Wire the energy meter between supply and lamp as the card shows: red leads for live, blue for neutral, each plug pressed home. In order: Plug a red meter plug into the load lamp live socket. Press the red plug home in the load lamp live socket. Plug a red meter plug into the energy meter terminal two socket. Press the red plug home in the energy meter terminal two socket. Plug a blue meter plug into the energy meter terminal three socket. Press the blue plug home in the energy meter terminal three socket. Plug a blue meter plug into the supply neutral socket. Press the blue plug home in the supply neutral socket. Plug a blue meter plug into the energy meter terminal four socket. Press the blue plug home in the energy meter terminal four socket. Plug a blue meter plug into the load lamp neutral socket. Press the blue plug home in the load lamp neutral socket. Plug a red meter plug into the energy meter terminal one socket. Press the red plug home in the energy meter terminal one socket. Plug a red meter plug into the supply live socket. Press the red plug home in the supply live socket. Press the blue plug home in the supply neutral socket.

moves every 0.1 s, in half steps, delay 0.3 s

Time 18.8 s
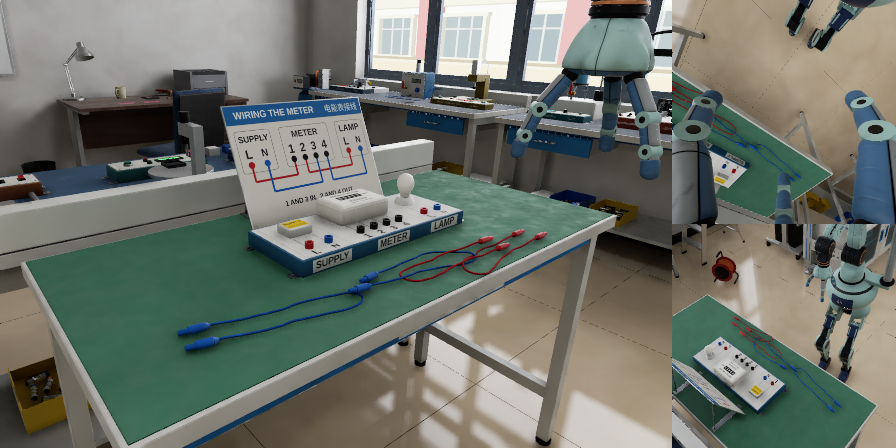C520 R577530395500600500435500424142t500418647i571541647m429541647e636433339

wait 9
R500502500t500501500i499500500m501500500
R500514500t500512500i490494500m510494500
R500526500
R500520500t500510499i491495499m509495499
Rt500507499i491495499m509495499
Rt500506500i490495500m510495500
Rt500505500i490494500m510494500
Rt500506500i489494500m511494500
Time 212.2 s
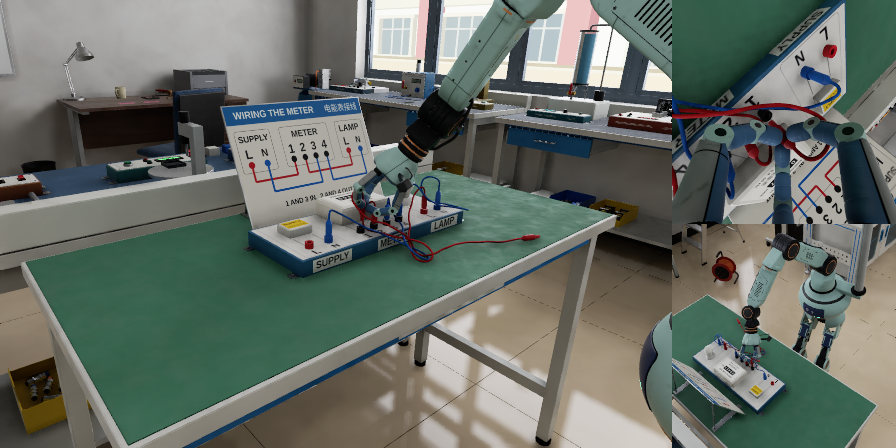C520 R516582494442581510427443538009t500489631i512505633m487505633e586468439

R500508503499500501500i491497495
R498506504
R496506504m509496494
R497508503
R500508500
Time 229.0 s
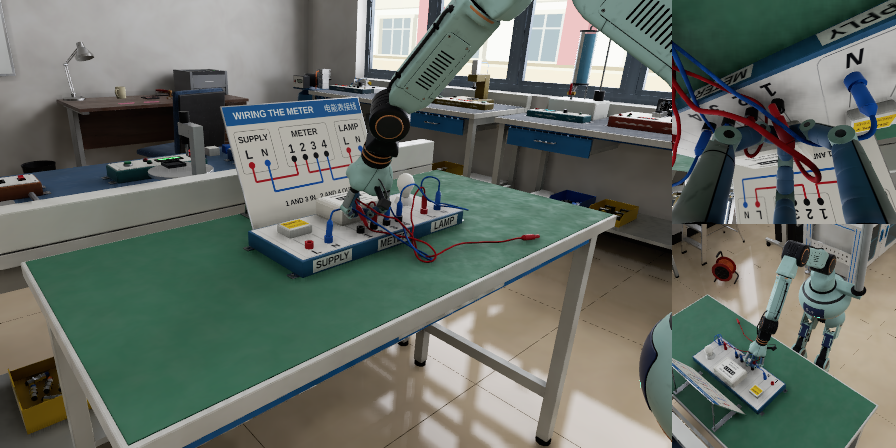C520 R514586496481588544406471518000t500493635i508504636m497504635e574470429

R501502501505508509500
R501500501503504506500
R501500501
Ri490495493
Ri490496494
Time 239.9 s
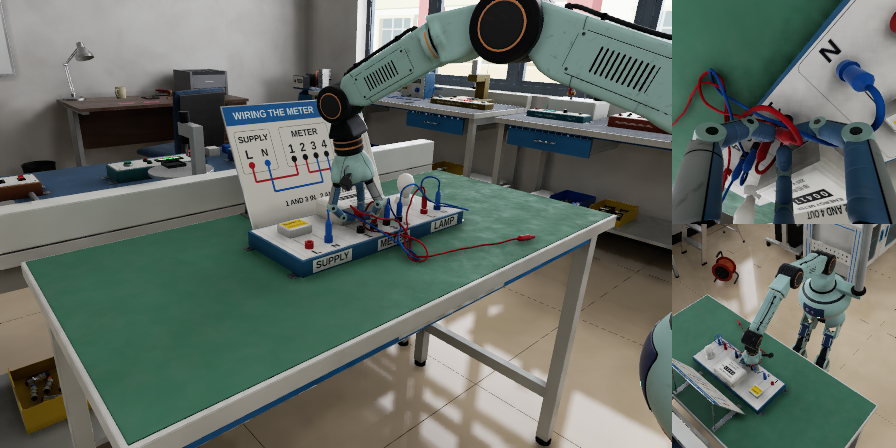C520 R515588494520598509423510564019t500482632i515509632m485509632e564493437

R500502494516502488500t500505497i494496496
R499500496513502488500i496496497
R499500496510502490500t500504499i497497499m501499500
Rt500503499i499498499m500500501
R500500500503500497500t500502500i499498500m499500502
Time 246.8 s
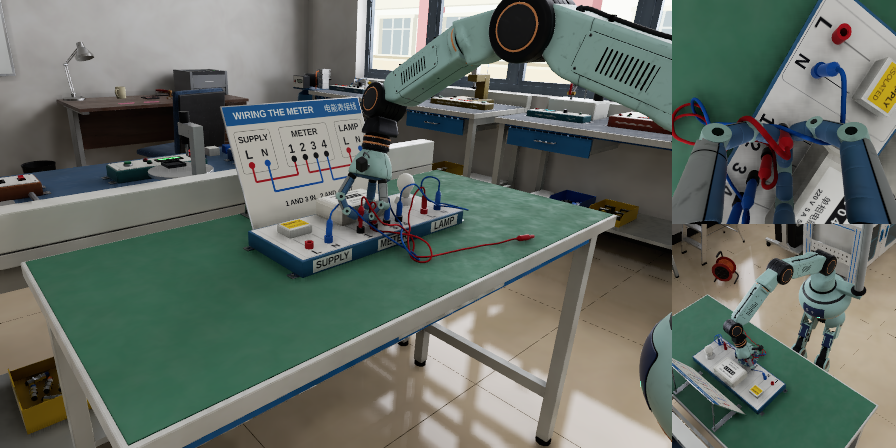C520 R515590494483595475433507574012t500486633i514507634m490506632e576493449

R501496504506502497500
R503498503506502497500
R503502503
hold
hold
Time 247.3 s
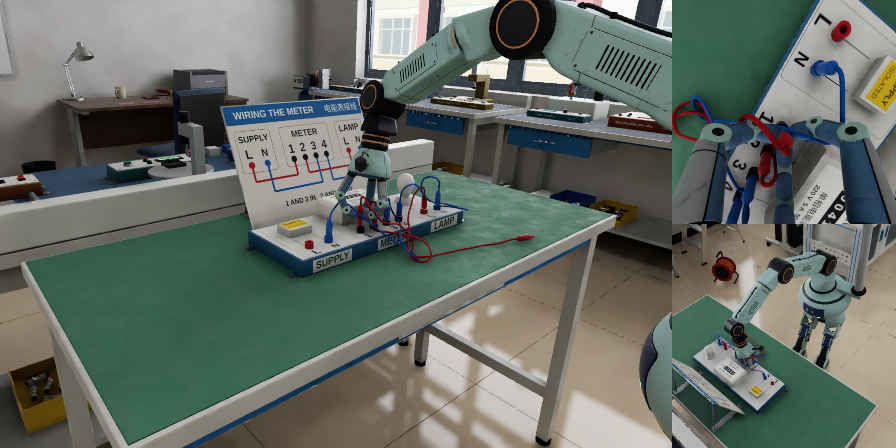C520 R515589495484596478433506574012t500486633i515507634m490507632e575492448

hold
hold
hold
hold
hold
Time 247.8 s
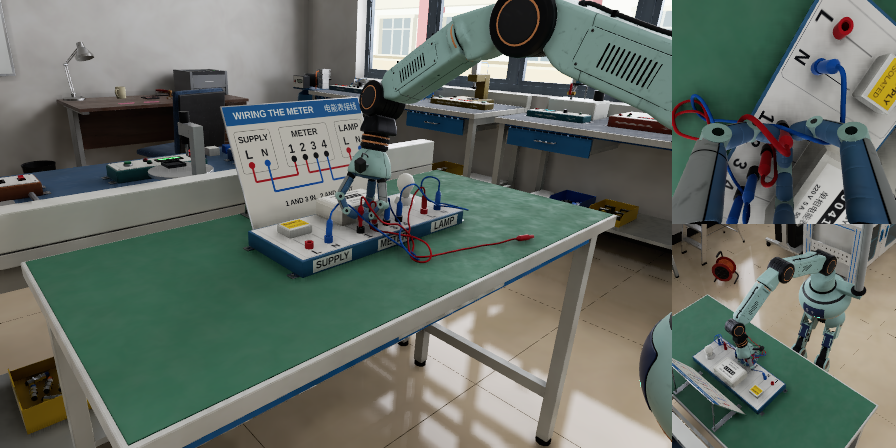C520 R515589495485597480433505574012t500486633i515507634m490507632e575491447

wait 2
R503500500
hold
R503500497
R503502497
R503504500
hold
R501504501
R501506501
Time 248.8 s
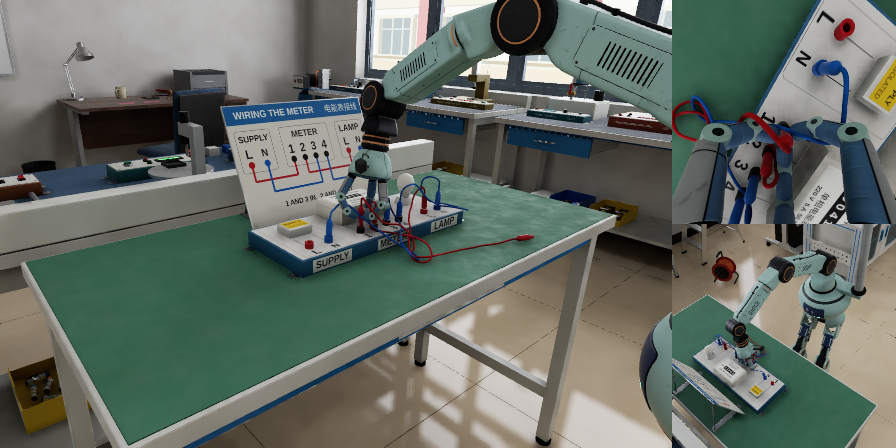C520 R516589495485597480433505574012t500486633i514507634m490507632e575490447

R501506501
R501506501
hold
hold
hold
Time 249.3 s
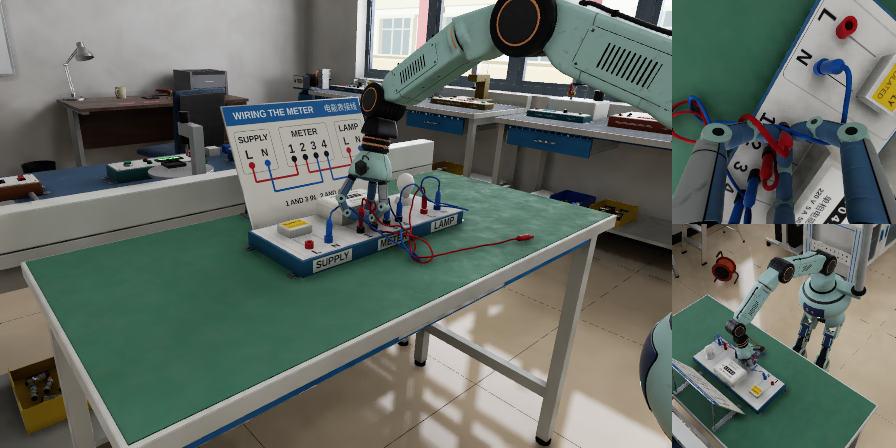C520 R516590495485597480433505574012t500487633i514507634m490507632e575491447

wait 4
R503502503496502498500
R501500504493502498500
R501502504494502500500
R503502506494504500500
R503502506
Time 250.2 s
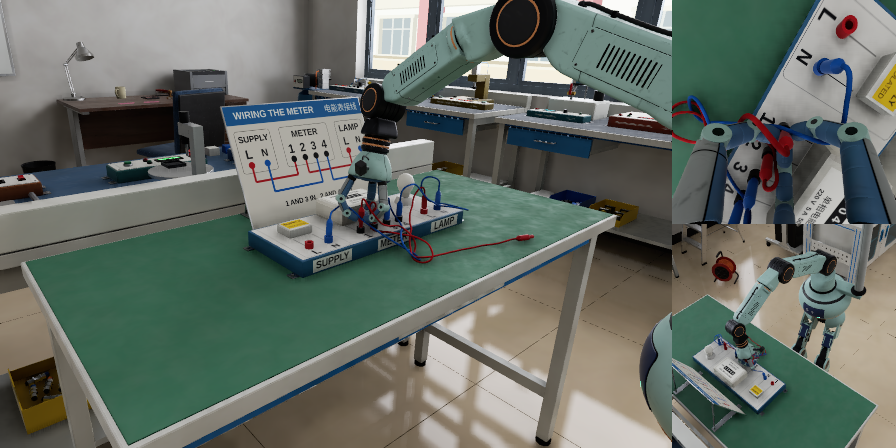C520 R516590495485597479434506575012t500487633i514507634m490507632e575492448

R501504504
R501506504
R503506503
R503506503
R503506503
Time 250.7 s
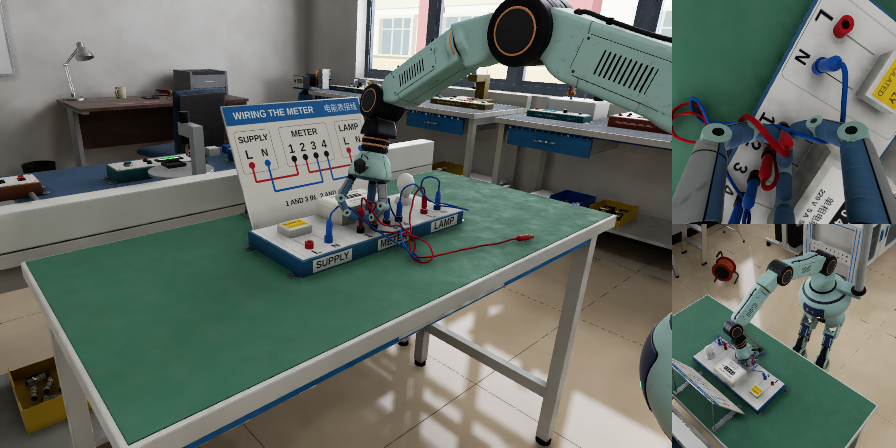C520 R515590495485596476434508575012t500487633i515506634m490507632e575495449

hold
hold
hold
hold
hold
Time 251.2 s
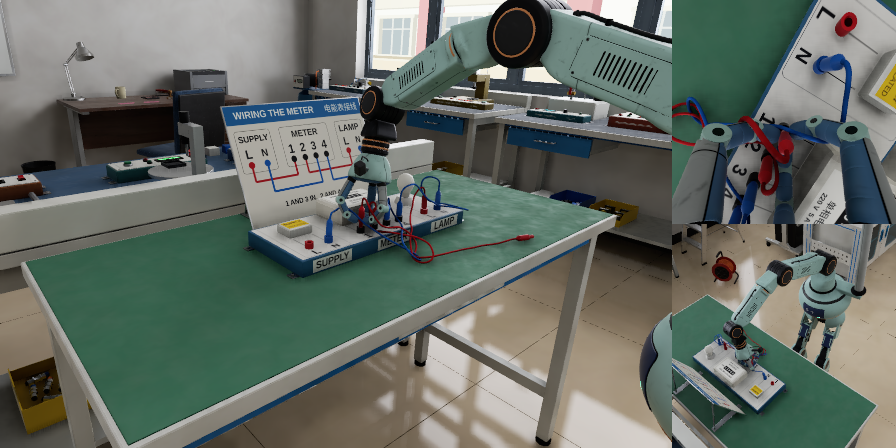C520 R516592495485596476434509575012t500487633i515506634m490507632e575495449

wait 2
R501502501t500500499
Rt500499500i497501499m498501501
Rt500497500i499502499m497501501
R501502501500500497500m496502501
Rt500498500
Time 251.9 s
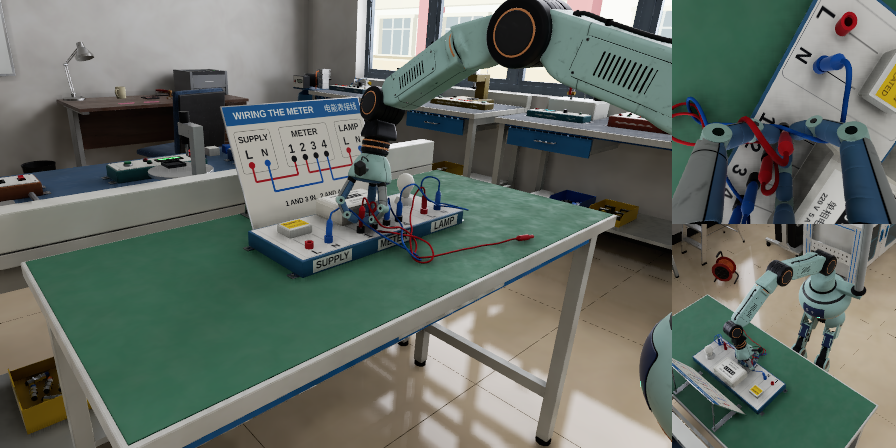C520 R516592495485596476434509575012t500487632i515506634m490507632e575495449

Rt500498500i498503499m498501500
R501498501501500499500
R500496500506498497500i498503499
R499494499512494495500
R497494497519490491500t500500501i498502499
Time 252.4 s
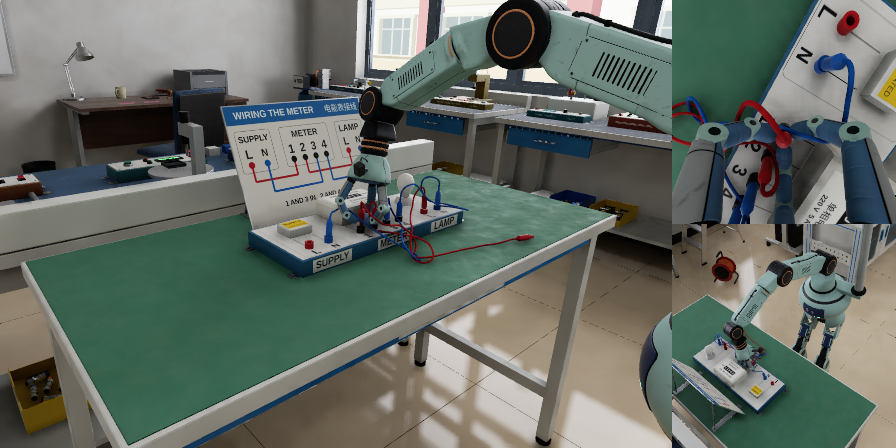C520 R516592495486596476434509575017t500484632i516507633m486508633e575496449

R497492497523488489500m500499500
R500488497524488488500i498501499
R500490497522488488500
R499492499519490491500i499500499
R499494499512492495500i500499500
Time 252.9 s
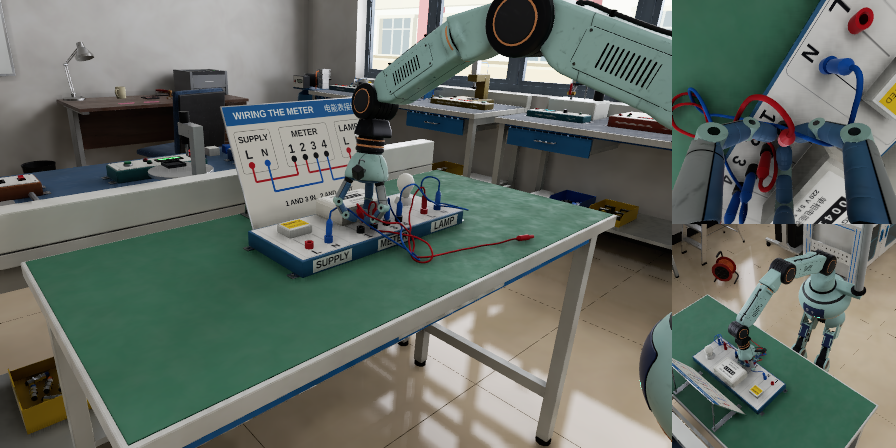C520 R515591495493599488429503571018t500483633i514509632m485509633e573490445

hold
R500500500501500499500
R500500500i500499500
Rt500502499i499498500m502499499
Rt500504498i497497498m505497497
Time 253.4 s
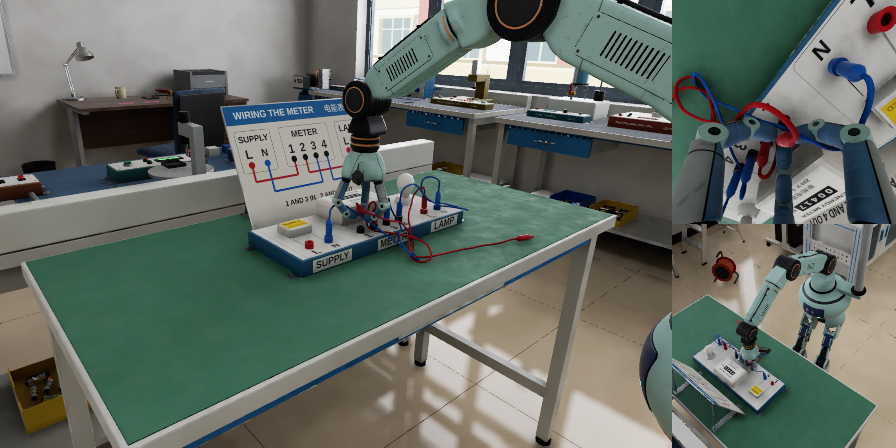C520 R516589495500600502424499565017t500483633i513509632m485508633e571486440

Rt500506496i494496496m508496495
Rt500505497
Rt500504498m505497497
Rt500503499i497498499m503498498
hold
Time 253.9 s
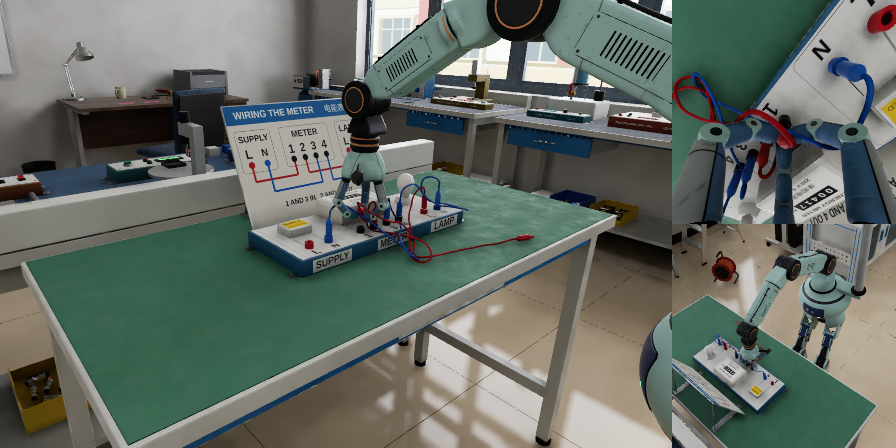C520 R516589495500600502424499565012t500485632i512507631m488507631e571486440

hold
hold
Rm503498499
Ri498498499m502498499
Rt500502499
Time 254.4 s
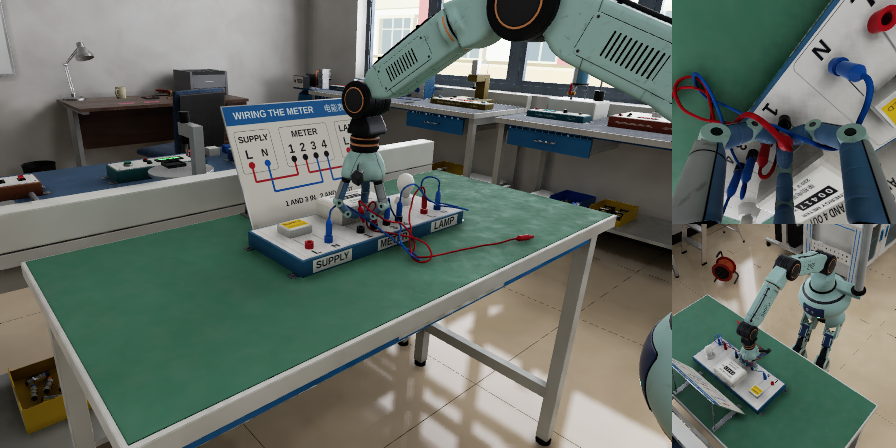C520 R516589495500600502424499565011t500486632i511507631m489507631e571486440

Ri498498499
hold
Rt500502499i499499499m501499499
R499500496
R495502488
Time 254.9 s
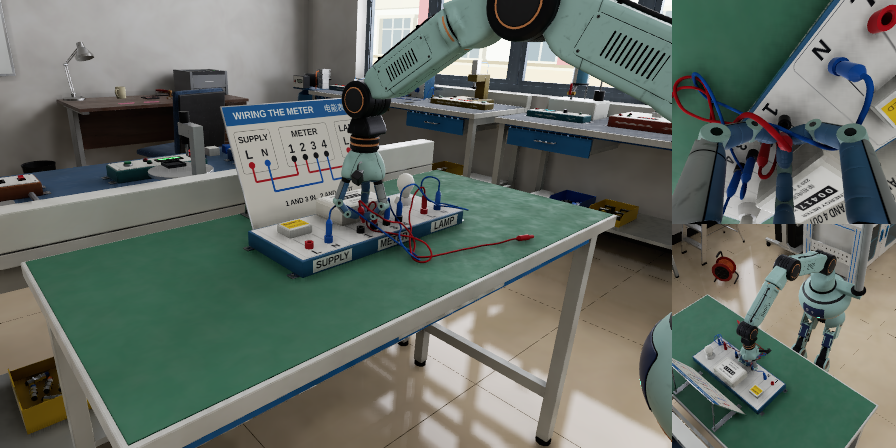C520 R516589495500600502424499565011t500486632i511507632m489507632e571486440

R492502483
R492500480
R492502480
R492508483
R493514487
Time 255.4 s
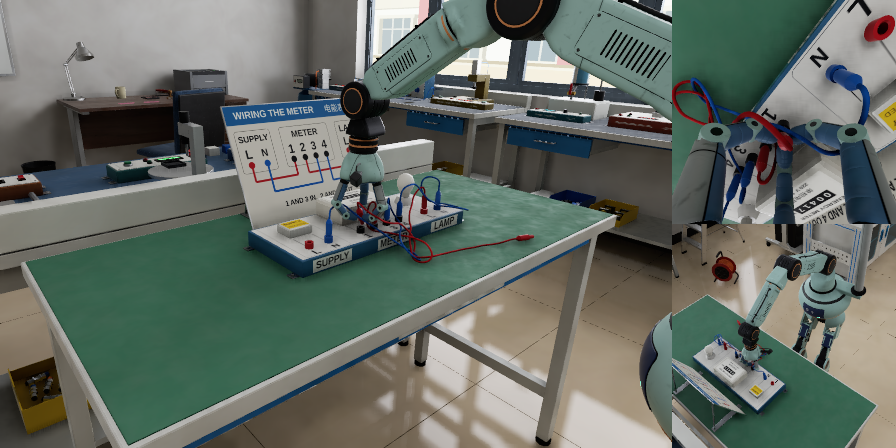C520 R515589493500600502424499565012t500486632i512508632m489507632e570485439

R497516494
R500514500
R503506503
R503502506i498497498m502498498
R501500507i498498499m502498499
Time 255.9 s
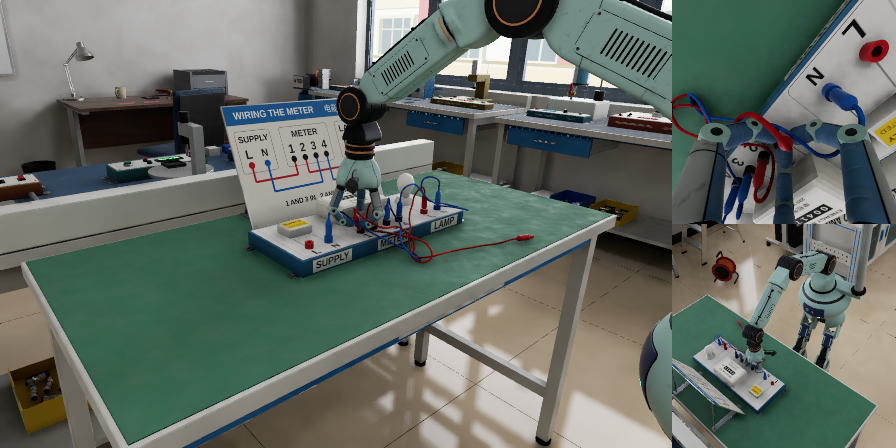C520 R513591489500600502424499565012t500486632i511508632m489507632e569485438

R501498507
R504498507
R504498507
R501498507
R501498507
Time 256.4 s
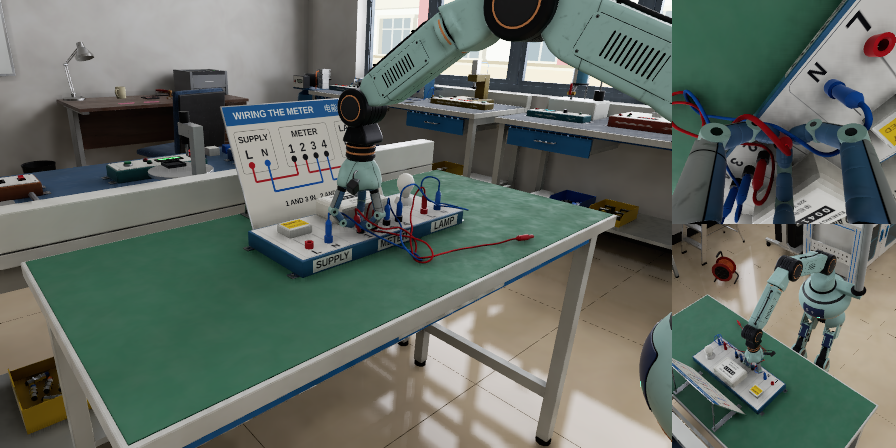C520 R513592490500600502424499565011t500486632i512507631m489507632e569486438

R504498507t500502500
Rt500501500i499499500m499500500
R500500503
hold
Ri499499500
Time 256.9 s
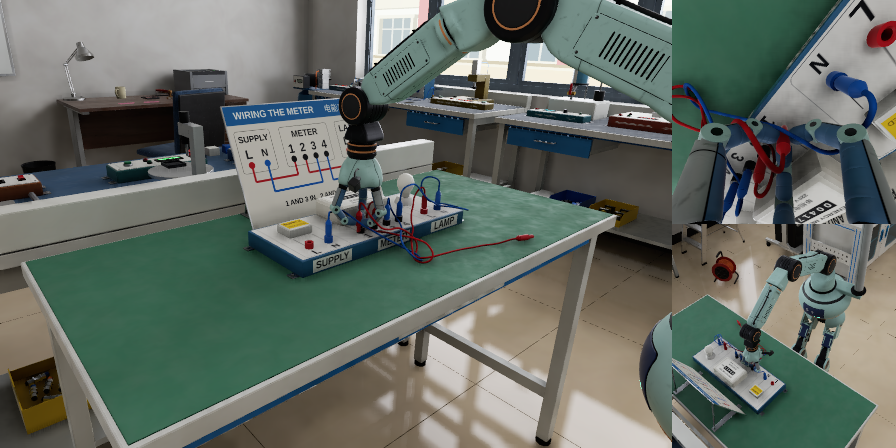C520 R514591492500600502424499565010t500486632i512507632m490506632e570486439

hold
hold
hold
hold
Rm500501501
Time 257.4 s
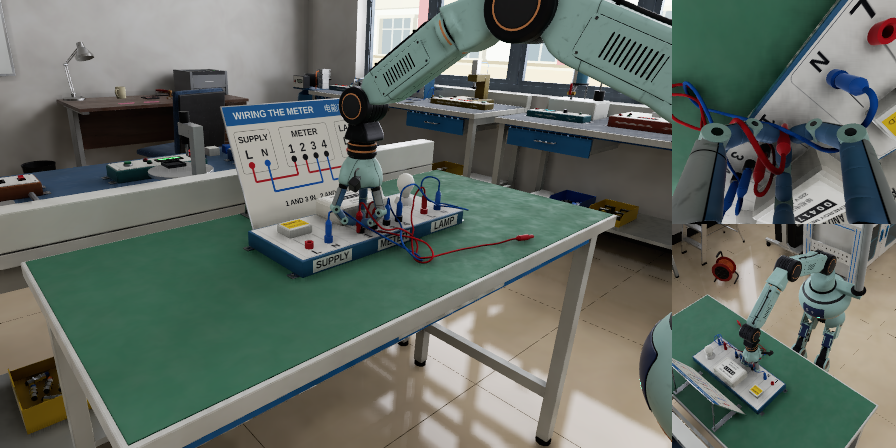C520 R514591492500600502424499565011t500486633i512508633m489506632e570486439

hold
hold
Ri499499499
hold
hold
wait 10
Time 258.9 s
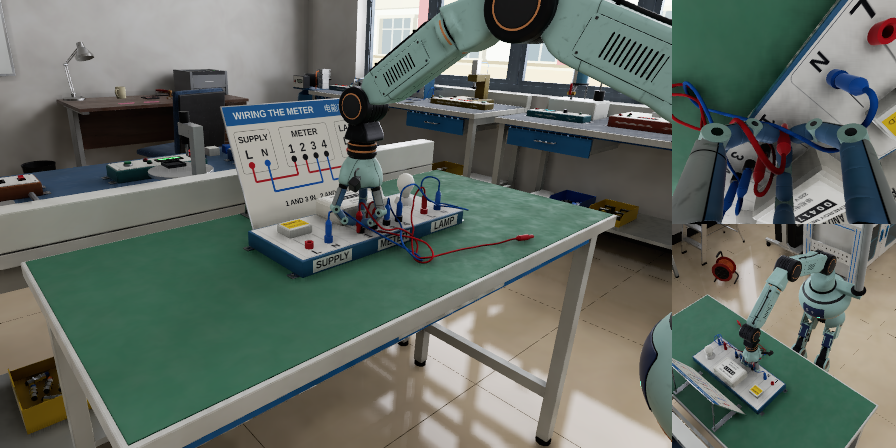C520 R514591493500600502424499565012t500486633i512508633m489507633e570486439

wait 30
Rt500502499i497498499m502498499
Rt500503499i497497498m503498498
hold
Rt500503498i496497497
Rt500504498i495497497m503498498
Rt500505497
R501496501i495496497
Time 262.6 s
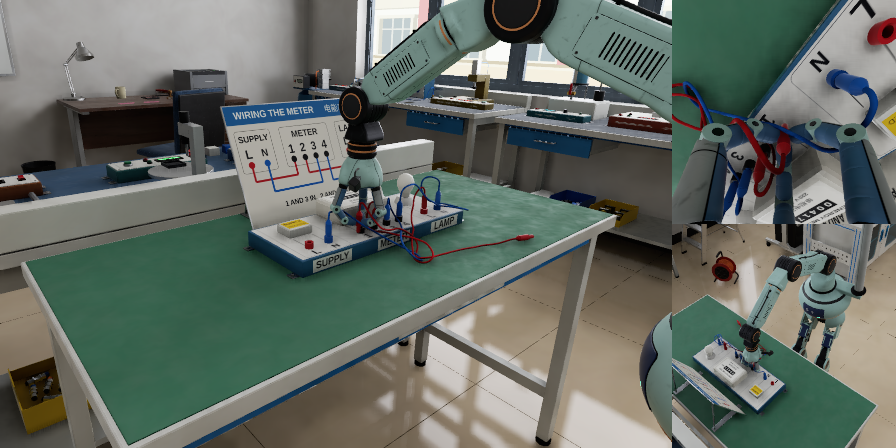C520 R514591492500600502424499565010t500486633i512507633m491506632e570486439

R500490500m504498498
R501486501i494496496m504498497
R503486506
R504490510
R507496513m504497497
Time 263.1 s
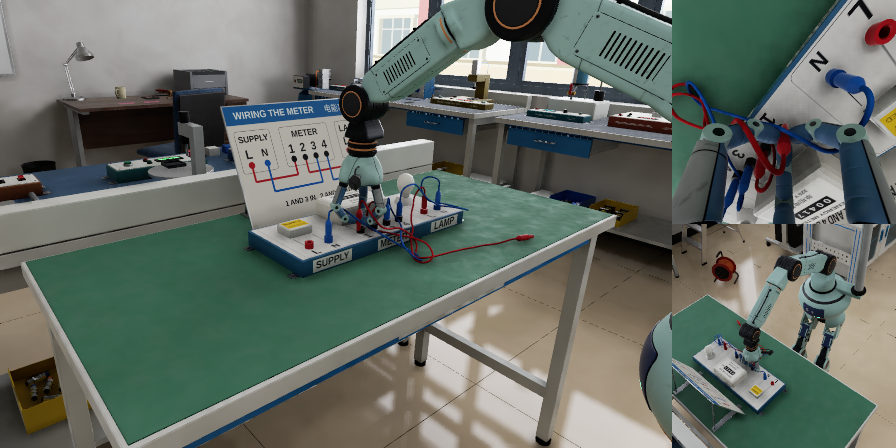C520 R514590492500600502424499565009t500487633i512507632m491506632e570486439

R507500513t500505497i493495496
Rt500506497m505497497
Ri492495495m505497496
hold
hold
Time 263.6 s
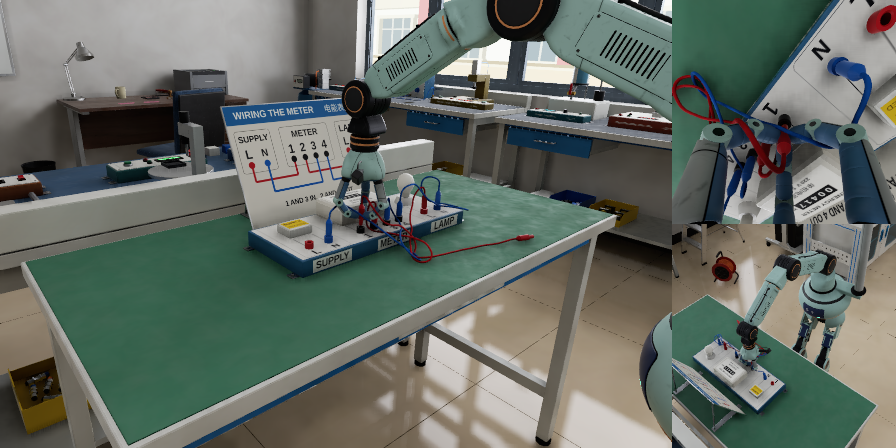C520 R516588495500600502424499565009t500487632i511507632m491505631e571486440

hold
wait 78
R500500500494504500500
R501502501490510501500
R500504503490512501500
R500502503490512501500
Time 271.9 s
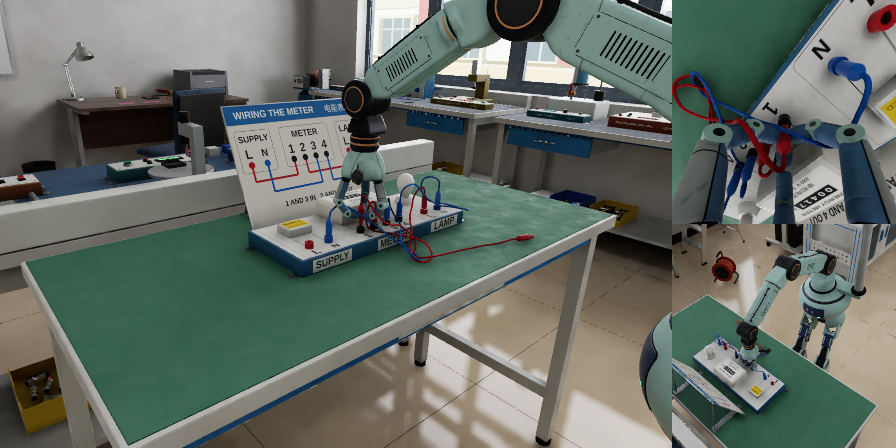C520 R516588495500600502424499565008t500487633i511507633m491506631e571486440

R501504501
R503504503
R503504503
R501506501
R500506503
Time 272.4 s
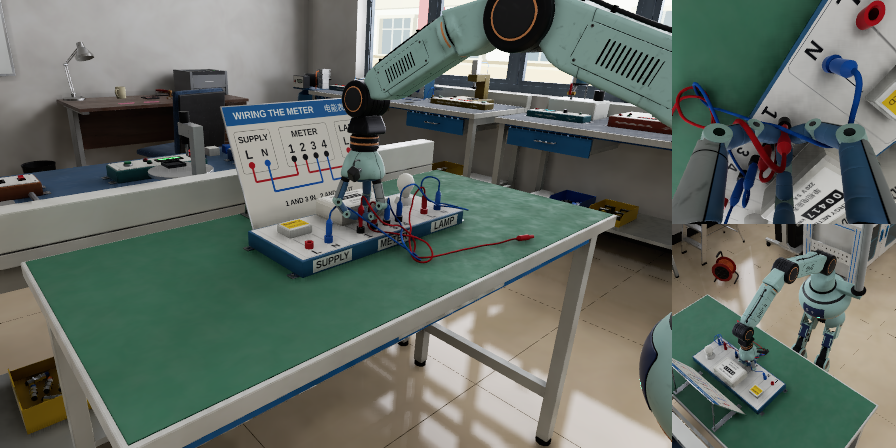C520 R515589495500600494429504571008t500487633i512507633m491506631e571489442

R501506501
R501508501
R501510501
hold
hold
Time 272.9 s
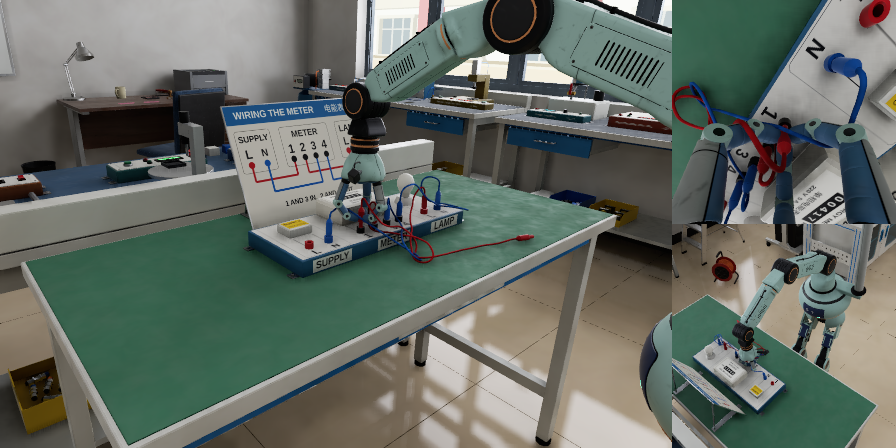C520 R516590495500600494429504571008t500487633i512507632m491506631e571490443

hold
hold
hold
hold
hold
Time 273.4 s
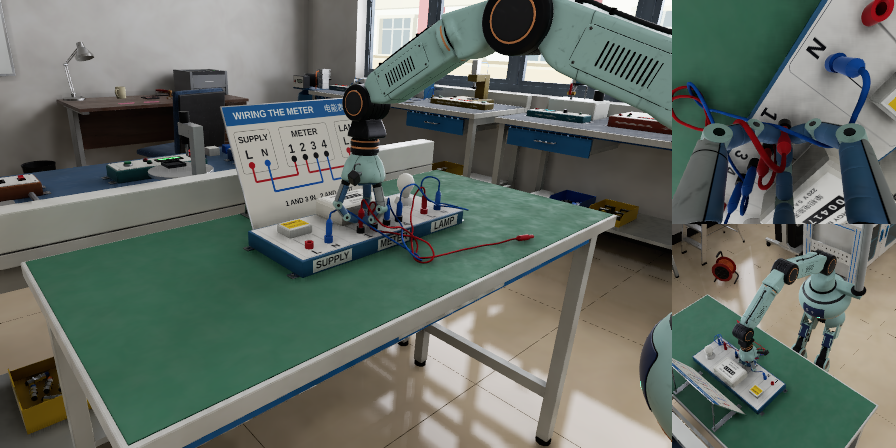C520 R516591495500600494429504571008t500487633i512507632m491506631e571491443

Rt500510493i486492490m511493492
R500502503t500516488i479488482m518489484
Rt500518486i476486478m521488480
hold
R501506501t500519485i476486477
R501512501m521487479
R501516501
R501520501499502499500
